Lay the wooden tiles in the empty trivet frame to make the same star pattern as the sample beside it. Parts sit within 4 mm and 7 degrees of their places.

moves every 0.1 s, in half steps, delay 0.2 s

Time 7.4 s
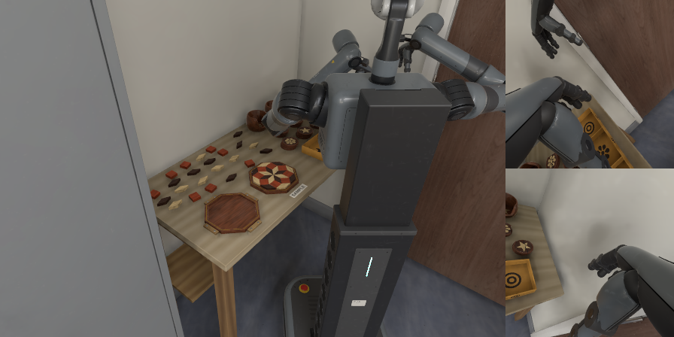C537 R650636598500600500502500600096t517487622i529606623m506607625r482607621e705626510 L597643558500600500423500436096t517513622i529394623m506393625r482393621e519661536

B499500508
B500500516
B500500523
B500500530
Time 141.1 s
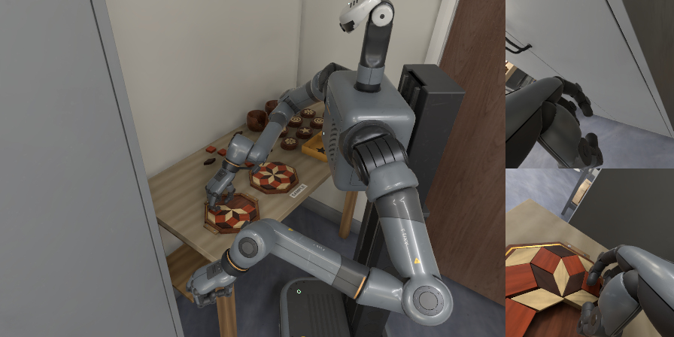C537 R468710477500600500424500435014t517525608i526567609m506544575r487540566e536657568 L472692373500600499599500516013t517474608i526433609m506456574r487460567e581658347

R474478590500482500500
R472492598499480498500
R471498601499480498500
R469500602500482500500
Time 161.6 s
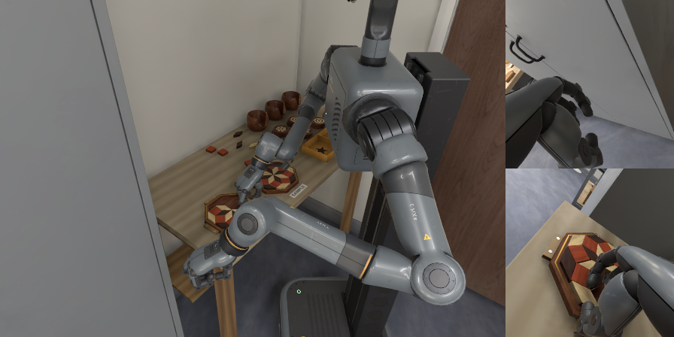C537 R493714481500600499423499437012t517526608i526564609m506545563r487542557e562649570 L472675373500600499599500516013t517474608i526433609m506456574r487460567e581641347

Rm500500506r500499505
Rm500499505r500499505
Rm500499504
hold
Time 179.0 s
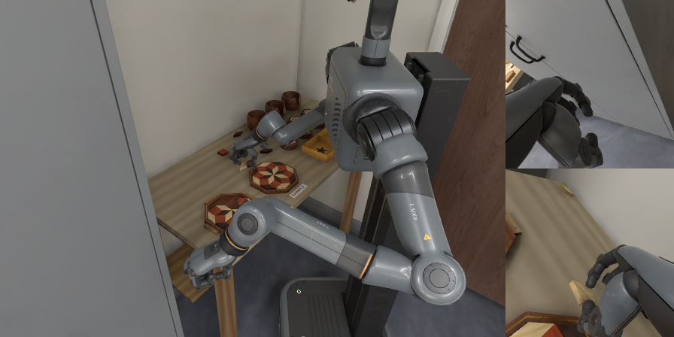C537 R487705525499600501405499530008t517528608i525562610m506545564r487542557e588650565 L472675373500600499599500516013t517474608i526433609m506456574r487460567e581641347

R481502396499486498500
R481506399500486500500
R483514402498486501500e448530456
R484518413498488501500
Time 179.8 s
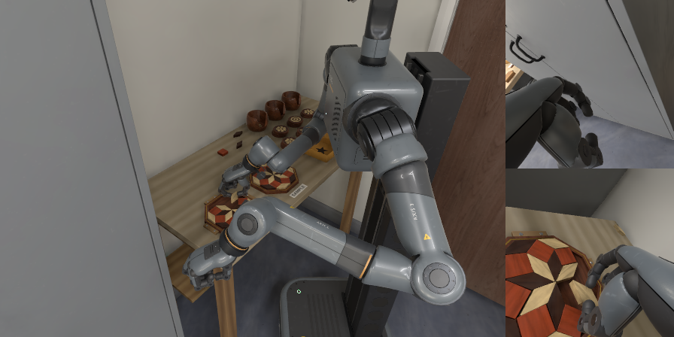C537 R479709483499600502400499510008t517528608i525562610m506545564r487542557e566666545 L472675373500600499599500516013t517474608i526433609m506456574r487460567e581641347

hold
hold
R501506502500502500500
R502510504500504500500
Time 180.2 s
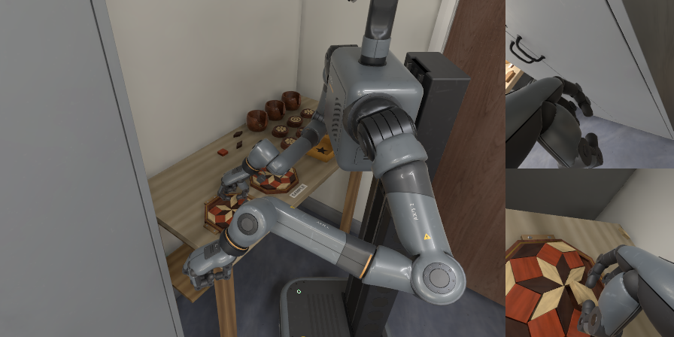C537 R479709481498600501400498508008t517528608i525562610m506545564r487542557e566666545 L472675373500600499599500516013t517474608i526433609m506456574r487460567e581641347

R504514503
R503516501
R504516498
R503512496
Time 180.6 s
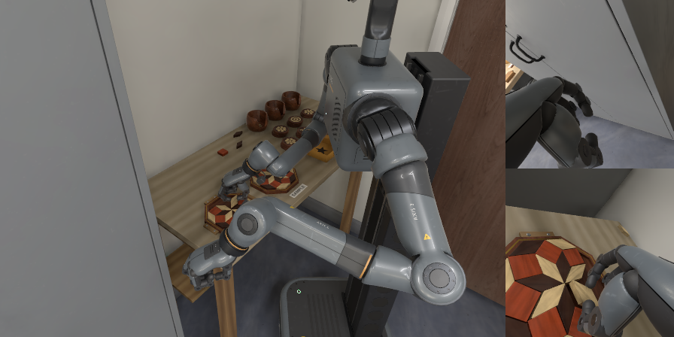C537 R479711482498600501401498510008t517528608i525562610m506545564r487542557e567666545 L472675373500600499599500516013t517474608i526433609m506456574r487460567e581641347

R501508497
hold
hold
Rt500505498i499494497r500501500
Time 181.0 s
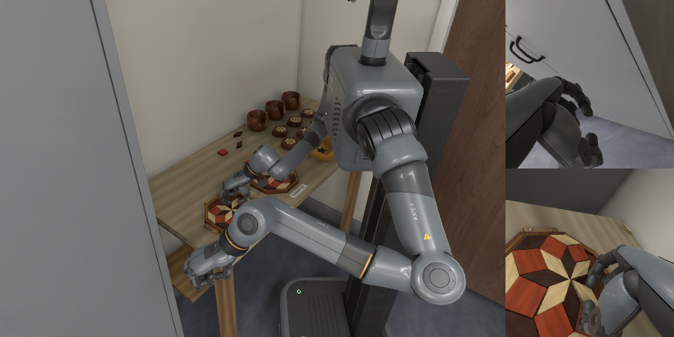C537 R480714481498600501401498510008t517528608i525562610m506545564r487542557e568666544 L472675373500600499599500516013t517474608i526433609m506456574r487460567e581641347

R500500500t500502499i500498499
Rt500499500i500501500r500499500
Rt500498500r500499500
Rt500497501i500502500
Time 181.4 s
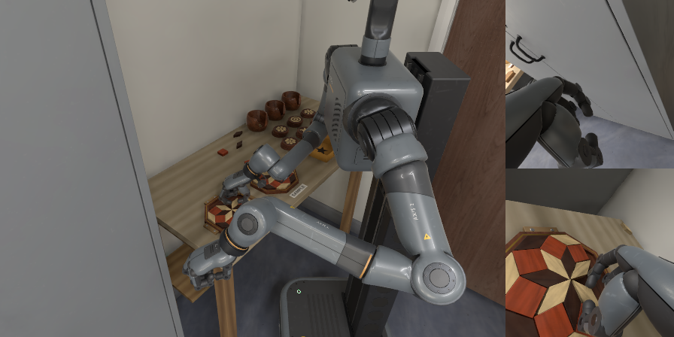C537 R480714481498600501401498510008t517528607i525562610m506545564r486543557e568666544 L472675373500600499599500516013t517474608i526433609m506456574r487460567e581641347

Rt500497500i500503500
Rt500497500i500503500
hold
Rt500499500i500502500m500499502r500500502
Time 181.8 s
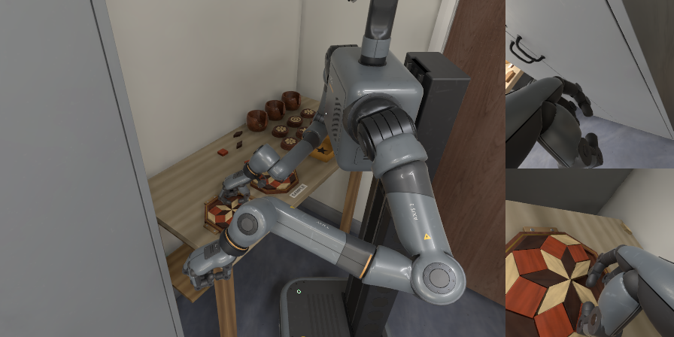C537 R480714481498600501401498510014t517525607i526565610m506545564r487542557e568666544 L472675373500600499599500516013t517474608i526433609m506456574r487460567e581641347

Rt500501500i500502500
Rt500501500m500500502
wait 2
R500486500
R501472506t500498500i500501500
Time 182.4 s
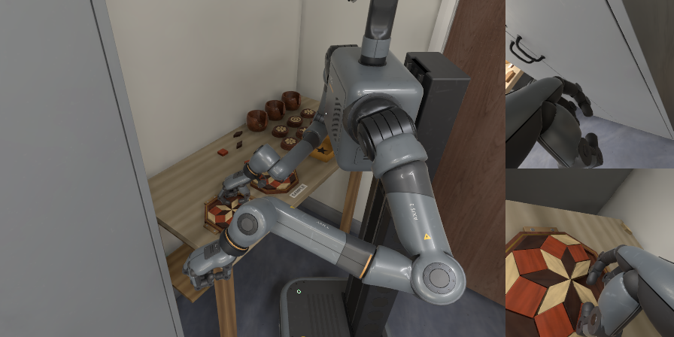C537 R480714481498600501401498510014t517525607i526567610m506544566r487542559e568666544 L472675373500600499599500516013t517474608i526433609m506456574r487460567e581641347

R501460531t500499500m500499503r500499503
R502458561i500500499m500500505r500499505e513478545
R503470588t500501500m500500506r500499506e525468562
R502486604m500500505e535460568
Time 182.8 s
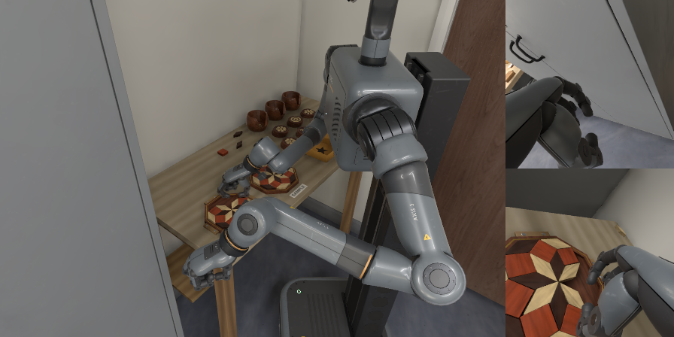C537 R480706488498600501401498510015t517524607i526568610m506544569r487541561e569664549 L472675373500600500599500516013t517474608i526433609m506456574r487460567e581641347

R503498608r500500503e540452565
R501500609500502500500m500500502e539448558
R503500608500504500500e538446552
R503502608500506500500m500500501e535446547
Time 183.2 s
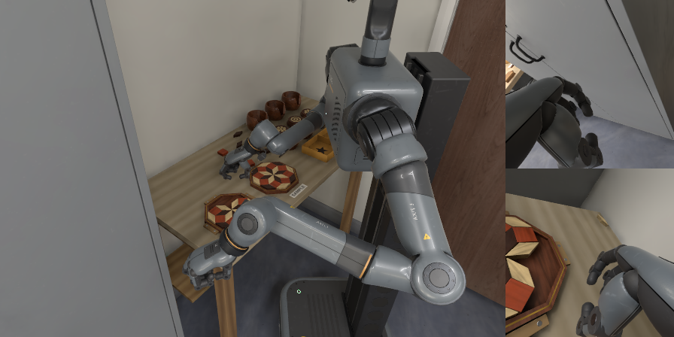C537 R480704511498600500401498511014t517525607i526568609m506544574r487540566e578654563 L472675373500600499599500516013t517474608i526433609m506456574r487460567e581641347

R501502609500506500500
R501500609502506499500
R504500610502506499500
R503502608
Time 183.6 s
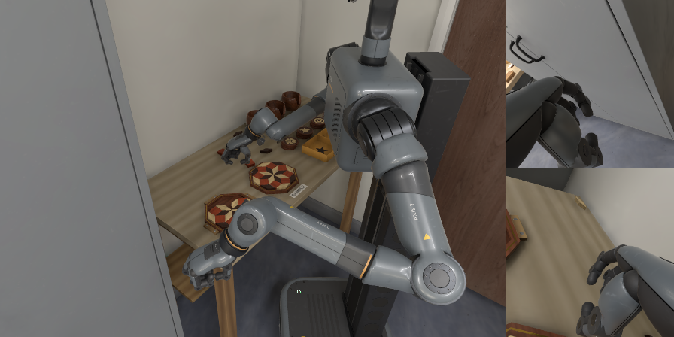C537 R481704535499600500401499515014t517525607i526568609m506544575r487541566e585642573 L472675373500600499599500516013t517474608i526433609m506456574r487460567e581641347

R503502608500504500500
R501500609500506500500e510448526
R502502611500506500500e504450523
R503506608502506499500e502456520
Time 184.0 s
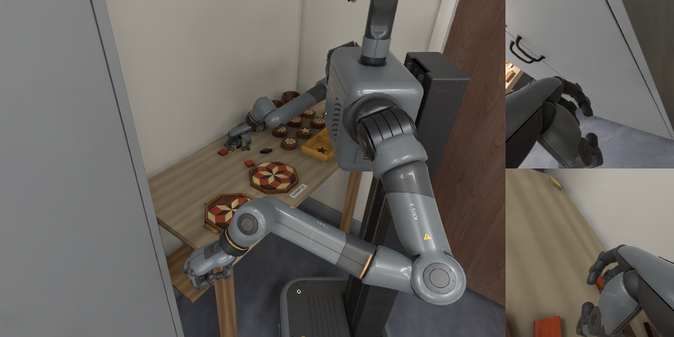C537 R481704558499600500402499518014t517525607i526568609m506544575r487541566e589631579 L472675373500600499599500516013t517474608i526433609m506456574r487460567e581641347

R503510601502506499500
R502512590500504500500
R500512566500504500500
R501510543
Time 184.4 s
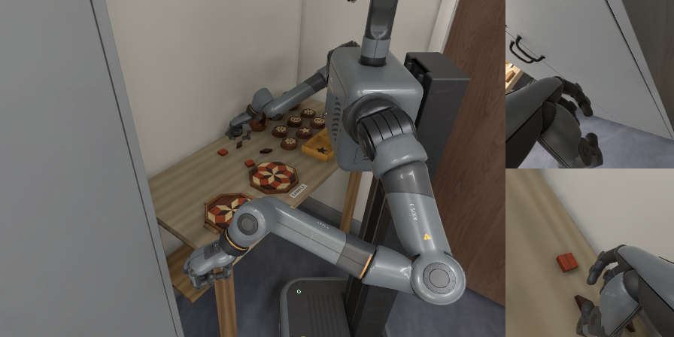C537 R482706578500600500402500521014t517525607i526568609m506544575r487541566e589624582 L472675373500600499599500516013t517474608i526433609m506456574r487460567e581641347

R501504518
R500502504
hold
hold
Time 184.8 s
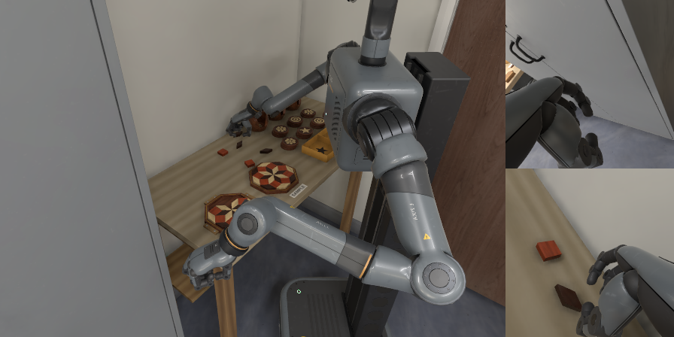C537 R482707586500600500403500523014t517525607i526568609m506544575r487541566e587621583 L472675373500600499599500516013t517474608i526433609m506456574r487460567e581641347

R499506494
R497514490
R496526489
R496534489
R498532492
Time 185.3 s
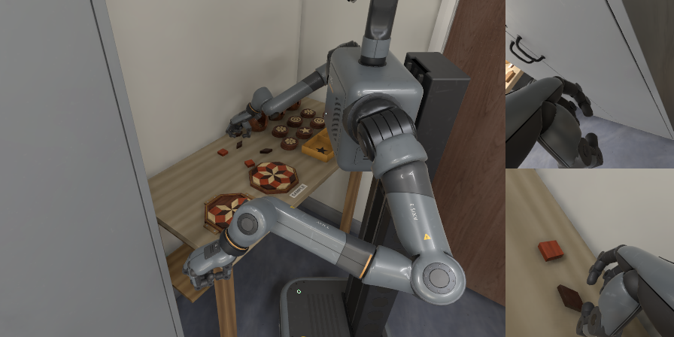C537 R481710585500600500403500523014t517525607i526568609m506544575r487541566e587625582 L472675373500600499599500516013t517474608i526433609m506456574r487460567e581641347

R500522496
hold
R500502500
hold
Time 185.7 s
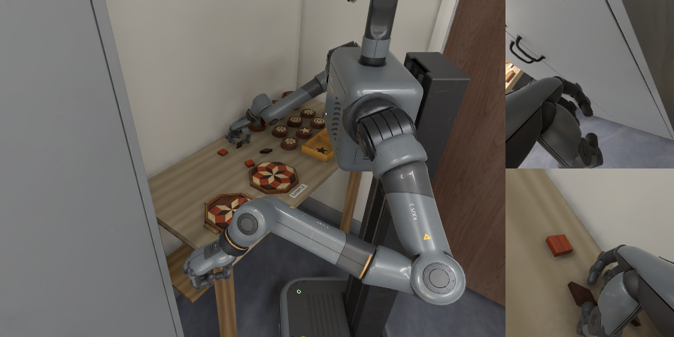C537 R481716583500600500403500523014t517525607i526568609m506544575r487541566e586630580 L472675373500600499599500516013t517474608i526433609m506456574r487460567e581641347

Rt500505500i500495500
hold
Ri499495500
Ri499495500
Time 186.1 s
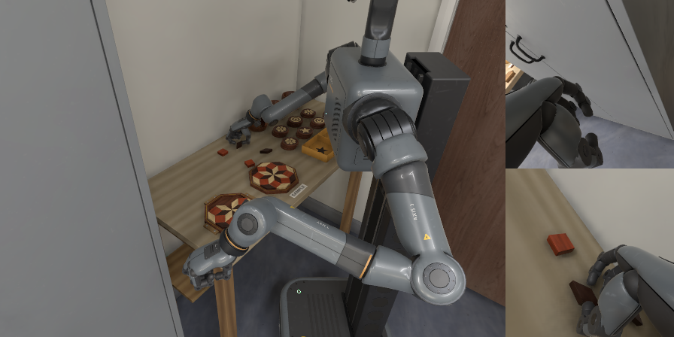C537 R481716583500600500403500523009t517528607i526564609m506544575r487541566e586630580 L472675373500600499599500516013t517474608i526433609m506456574r487460567e581641347

Rt500498499i500499499
Rt501502498i500496497m500500498r500500498
Rt501506497i500495496m500500497r500500497
Rm500500497
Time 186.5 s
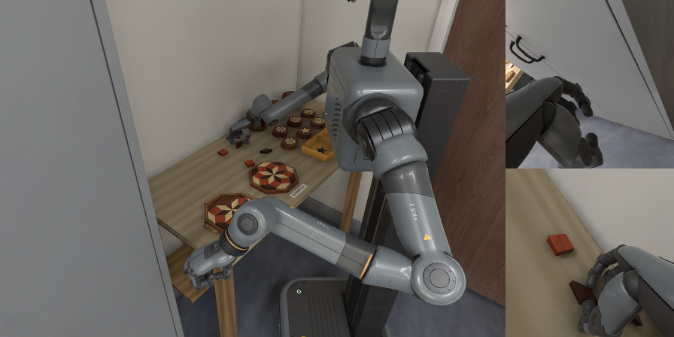C537 R481716583500600500403500523009t517528607i525562608m506544574r487541566e586630580 L472675373500600499599500516013t517474608i526433609m506456574r487460567e581641347

Rt501507498i500493498m500500497r500500497
Rm500500497r500500497
Rt501507498i499492497m500500497
Rm500500497r500500497
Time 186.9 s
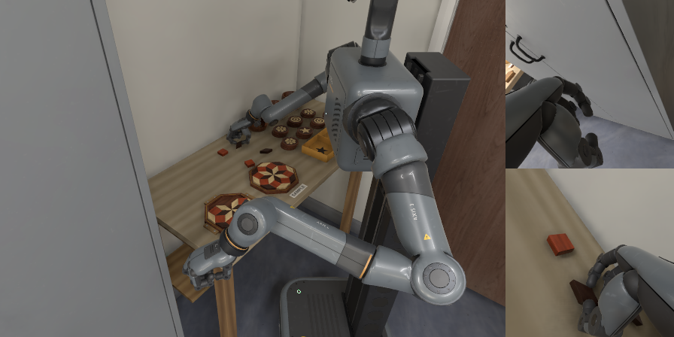C537 R481716583500600500403500523008t517528607i525562609m506544570r487541562e586630580 L472675373500600499599500516013t517474608i526433609m506456574r487460567e581641347

hold
R500494500m500500497r500501497
R500480500
R499464487500494500500t501508497m500500497r500501498
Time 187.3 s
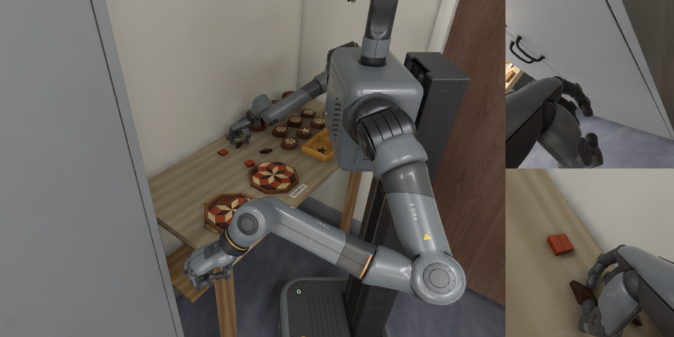C537 R481715583500600500403500523008t517528608i525562609m506544567r487541559e586629580 L472675373500600499599500516013t517474608i526433609m506456574r487460567e581641347

R498450463500484500500
R494452435500478500500
R494470410500474500500m500501499r500501499
R492488395500474500500
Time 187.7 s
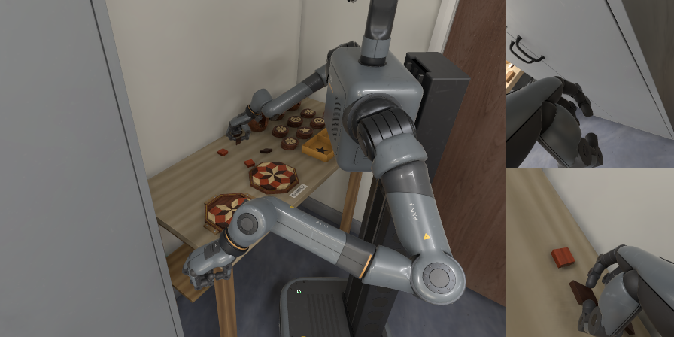C537 R480706576499600500401499513008t517528608i525562609m506544564r487542557e587622583 L472675373500600499599500516013t517474608i526433609m506456574r487460567e581641347

R490496391500474500500e475514500
R490500391499472498500
R490500391499472498500
R490498391498474501500
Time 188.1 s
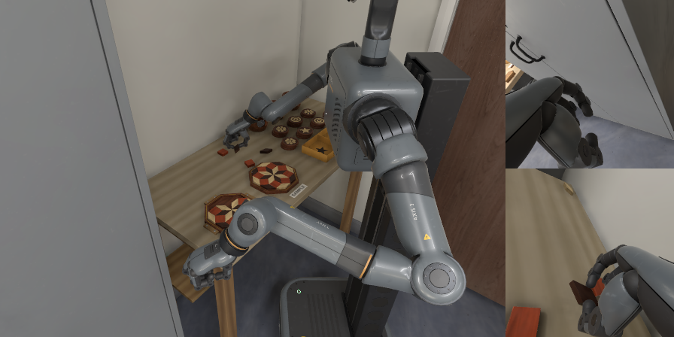C537 R478705552500600501400500493008t517528608i525562609m506545563r486543556e582625583 L472675373500600499599500516013t517474608i526433609m506456574r487460567e581641347

R492498390498472501500
R493498392500472500500
R491500393500474500500
R491500393497474499500
